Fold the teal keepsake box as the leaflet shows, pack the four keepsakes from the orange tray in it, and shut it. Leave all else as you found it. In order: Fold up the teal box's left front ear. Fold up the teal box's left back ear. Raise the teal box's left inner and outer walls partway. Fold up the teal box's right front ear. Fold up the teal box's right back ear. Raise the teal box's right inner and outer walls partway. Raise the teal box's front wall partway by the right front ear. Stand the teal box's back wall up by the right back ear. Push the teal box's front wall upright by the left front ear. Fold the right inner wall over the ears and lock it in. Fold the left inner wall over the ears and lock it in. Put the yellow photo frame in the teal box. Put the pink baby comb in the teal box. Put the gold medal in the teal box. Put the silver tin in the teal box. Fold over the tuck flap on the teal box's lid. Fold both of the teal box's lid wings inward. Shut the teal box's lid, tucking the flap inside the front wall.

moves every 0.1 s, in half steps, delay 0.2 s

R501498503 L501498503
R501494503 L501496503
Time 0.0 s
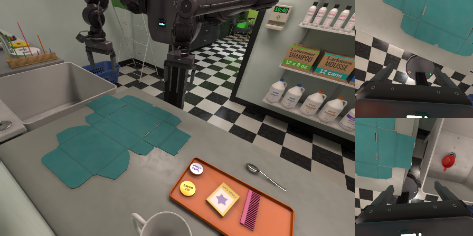C538 R418587448500600500405500530110e384489508 L509588429500600500404500530110e579497440

R501484503e502488494 L501486503e496488499
R501472503e502474494 L501472503e496472499
R501462503e502462494 L501460503e496464499
R501452503e503458497 L501452503e498460499
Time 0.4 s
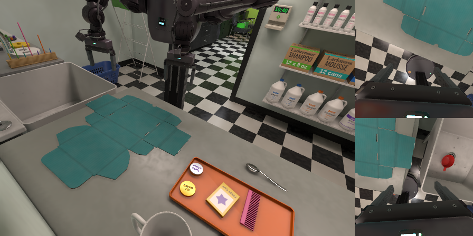C538 R418583448500600500405500530110e384486509 L509584429500600500404500530110e579494440

R501450503e503458497 L501452503e498458499
R501454503e501460496 L501454503e498460499
R501460503e502462494 L502460501e496462499
R502462501e502462494 L502462501e496462499
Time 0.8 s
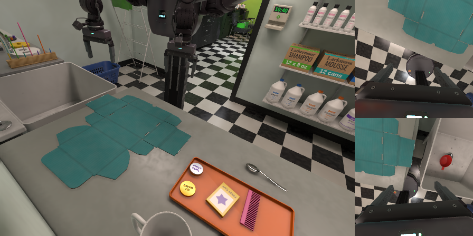C538 R418573448500600500405500530110e384476509 L509574429500600500404500530110e579485440

R502460501e502462494 L501460503e496462499
R501460503e502462494 L501460503e496462499
R500460504e502462494 L501460503e496462499
R501462503e502462494 L501462503e497464497
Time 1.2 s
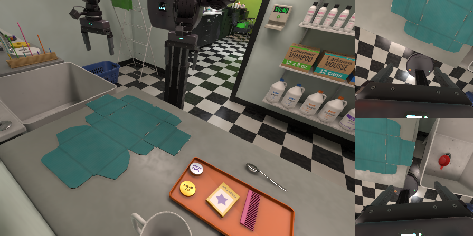C538 R418564448500600500405500530110e384468509 L509565429500600500404500530110e579476440

R501462503e503462493 L501462503e497462497
R501458503e502460494 L501458503e496460499
R501460503e502460494 L501458503e496460499
R501466503e503464493 L501466503e495464496
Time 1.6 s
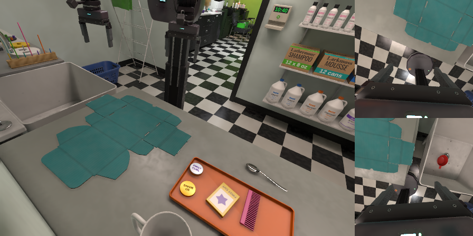C538 R418556448500600500405500530110e384459509 L509556429500600500404500530110e579467440

R501476503e502470490 L501476503e493470495
R501488503
hold
hold
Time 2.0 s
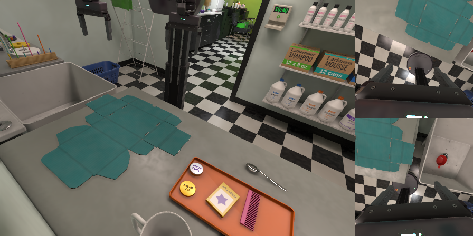C538 R418551448500600500405500530110e384453508 L509551429500600500404500530110e579461440

hold
hold
hold
B503506495
B509517485
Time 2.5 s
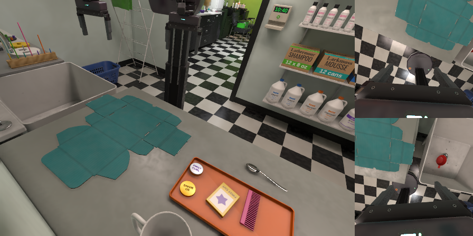C538 R418551448500600500405500530110e384453509 L509551429500600500404500530110e579461440

B516530473
B522540465
B527547460
B529550456
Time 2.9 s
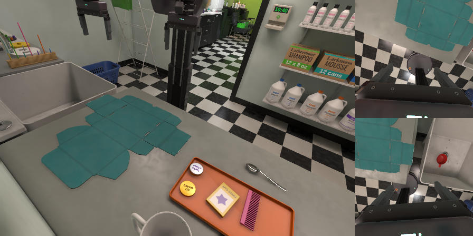C538 R420551446500600500407500537110e392453507 L509551420500600500407500537110e581461425

B528550456
B526546459
B522538465
B516529474
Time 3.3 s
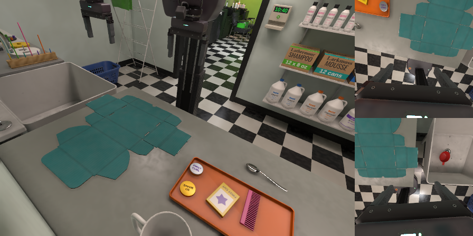C538 R426550437500600500413500549110e405453504 L512552399500600501413499549110e582461397

B509517485
hold
hold
hold
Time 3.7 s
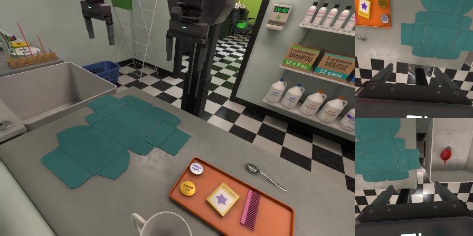C538 R427550434500600500415500553110e410453503 L511552392500600501415500553110e580461386

hold
hold
hold
L503500497
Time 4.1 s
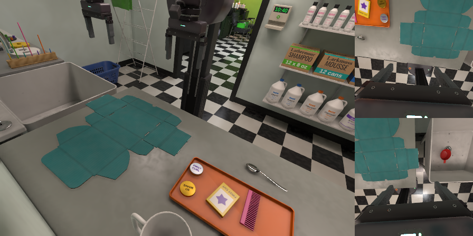C538 R427550436500600500415500553110e409453502 L510551394500600500415500553110e581461386

hold
hold
hold
L500542506501500503460
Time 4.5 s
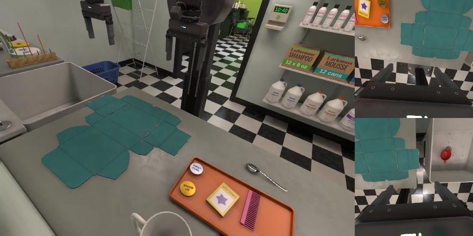C538 R427550435500600500415500553110e410453502 L510551393500600500415500553110e581461386

L500586506502500505460
L500602506504500506460
L500600506503502508500e492548488
L500598506503502508460
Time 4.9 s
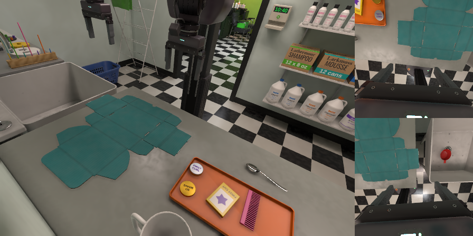C538 R427550435500600500415500553110e410453502 L510566394498600502415497553097e579469384

L500590506503500508467e497566492
L502554507e504550495
L503516503e503520499
hold
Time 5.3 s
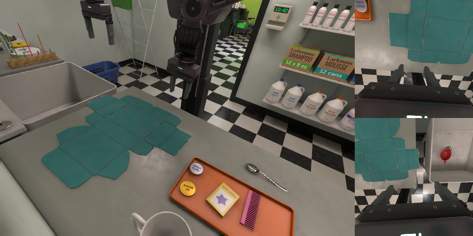C538 R427550435500600500415500553110e410453502 L509585395493600505416492553050e579481382

hold
hold
hold
L501498503
hold
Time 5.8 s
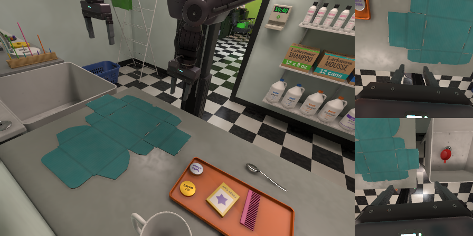C538 R427550435500600500415500553110e410453502 L509585395493600505416491553050e579481382

L503498503
hold
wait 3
R497498503
R491494507499502502500
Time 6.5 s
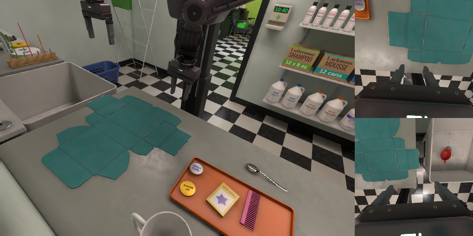C538 R427550435500600500415500553110e410453502 L509585395493600505416491553050e580481382

R485490511499506502500 L501498503
R477490517497506501500
R469488520497508501500e499496525
R465484523497510501500e500492528
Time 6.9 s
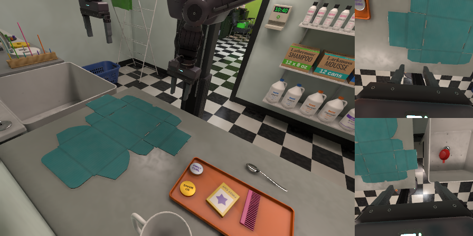C538 R423549437499600499417500556110e409453506 L509585395493600505416491553050e580481382

R464482527497510501500e499494536
R462482533496512500500e499498542
R461480536494514498500e499502549
R460480538494514498500e499504553
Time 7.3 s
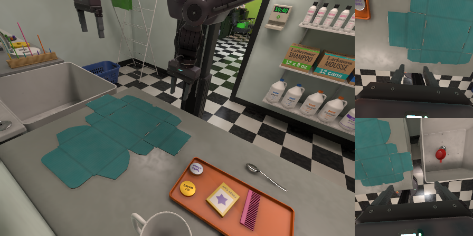C538 R415546443499600497422501563110e409452516 L509585395493600505416491553050e580481382

R463484542494514498500e499512553
R469488542493516495500e500516556
R477492543490516492500e503520559
R486496542489514489500e504528562
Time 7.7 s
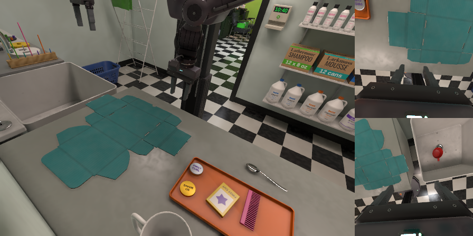C538 R406542451501600491430507571110e408455530 L509585395493600505416491553050e580481382

R495500536490512488500e502538556
R504504529489510485500e502546550
R514510520486506482500e503554548
R524514509484502481500e503560544
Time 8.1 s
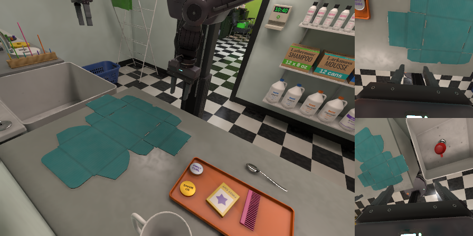C538 R404543459510598482438521576110e409464544 L509584395493600505416491553050e580481382

R534516496479500481500e504572536
R539518481477494483500
R541518464474488484500e500584506 Le497500497
R540520451470484489500e500586494
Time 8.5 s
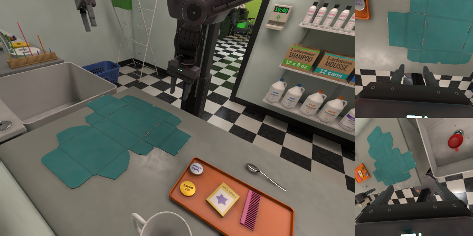C538 R410546457525591467442541570110e410483552 L509584395493600505416491553050e579481382

R539518438468478494500e503594482
R541518426466476500500e501594464
R545516415464474504500e503596448
R555514405466470506500e504594433
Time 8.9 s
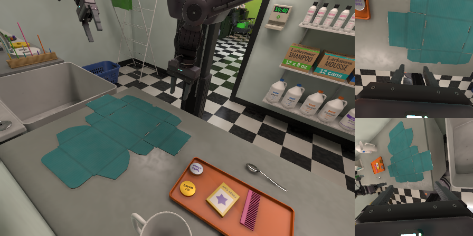C538 R418551443536579451435559548110e410503549 L509585395493600505416492553050e579481382

R571514397467464509500e504584416
R590514397470460510500e505566403
R601516410477458510500e503544401
R602520429484458513500e501524406
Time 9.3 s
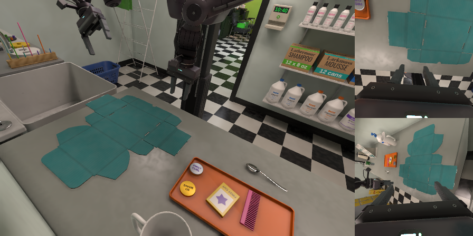C538 R434555421547569444424563513110e411521531 L509584395493600505416492553050e579481382

R596524451489460513500e498506416
R588526465492462514500e496494421
R578528476495462518500e497486424
R567530482497462518500e499480425
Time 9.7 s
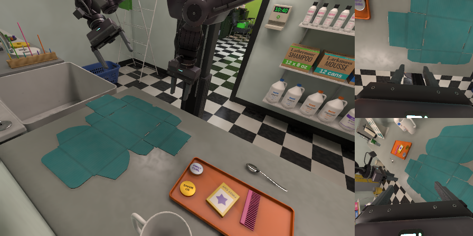C538 R455560408557569455418555482110e411523513 L509585395493600505416491553050e579481382

R558532488497464520500e499474429
R550532491498466523500e502470432
R537532497498466523500e503466435
R526534499497468525500e504464439
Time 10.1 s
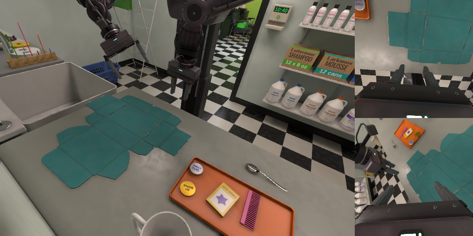C538 R468568404556577469420542457110e411517497 L509585395493600505416491553050e579481382

R515534501499470525500e507464443
R503530503499470525500e508460445
R494528504499472525500e508458452
R486528503501476526500e511460455
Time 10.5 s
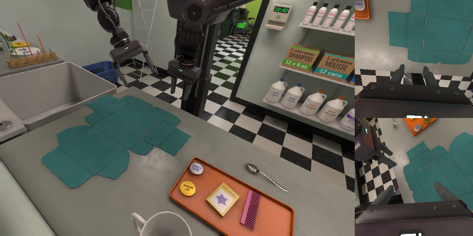C538 R472575404547586481426526438110e412509486 L510585395493600505416491553050e579481382

R478524502501478526500e511460459
R473520503500480523500e511464466
R469516503500482522500e511468470
R469512503500484522500e511468472
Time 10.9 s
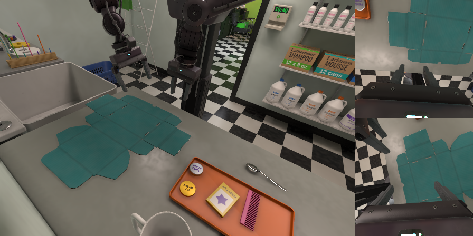C538 R467581404532594488435513425110e414501478 L510585395493600505416491553050e579481382

R468508501501486520500e512472475
R470506501500488517500e510474478
R473504503501490515500e509478482
R476502502500494511500e508484486
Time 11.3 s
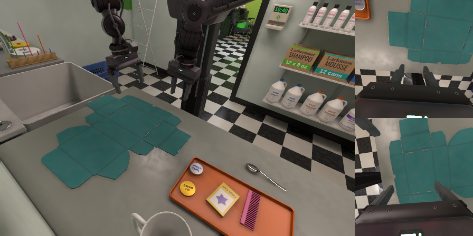C538 R460584403519598492442504418110e415494473 L509584395493600505416491553050e579481382

R482500502499496508500e507488488
R489500502500496506500e507490488
R493500502
hold
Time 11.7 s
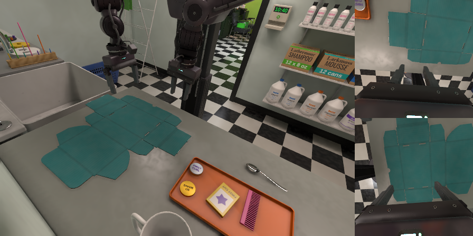C538 R456584403512599492446500416110e416491471 L510585395493600505416491553050e580481382

hold
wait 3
R502498505
hold
R500498504
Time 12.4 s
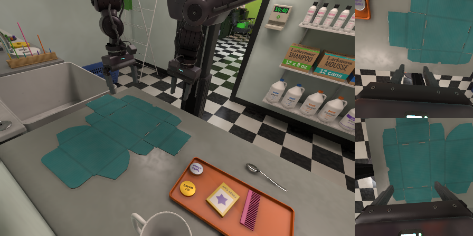C538 R455584403512599492446500416110e416491471 L510585395493600505416491553050e580481382

hold
hold
R501504503499500502470 L499502502
R501538503 L499522502
R499574502 L502542501
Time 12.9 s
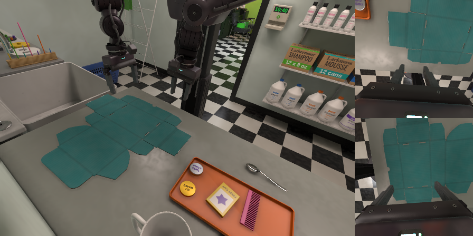C538 R455585403512599492446500416110e416491471 L509585395493600505416491553050e580481382

R499590502 L502552501
R499590502500498500500 L498552499
R499590502 L500550500e491540501
R500584504 L501550503
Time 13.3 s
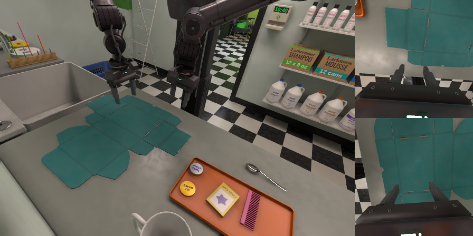C538 R455603403512599493446500416080e420501469 L509596394493600505416492553050e577487382

R502556505 L501550503
R500528504 L501550503
R499514502 L501550503
R499514502 L499548502
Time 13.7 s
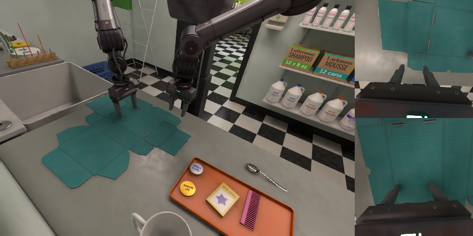C538 R455617403512599493447500415080e424508467 L509607394493600505416492553050e575495382

R501520503 L499530502
R501526503
hold
hold
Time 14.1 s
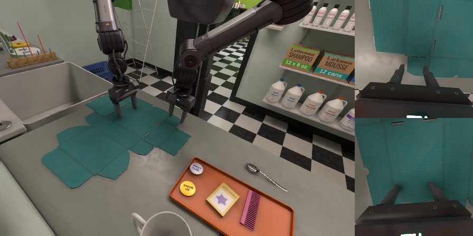C538 R455617403511599493447500415080e425508467 L510614395493600504416492553050e573499383

hold
hold
hold
L497498497
L495500496
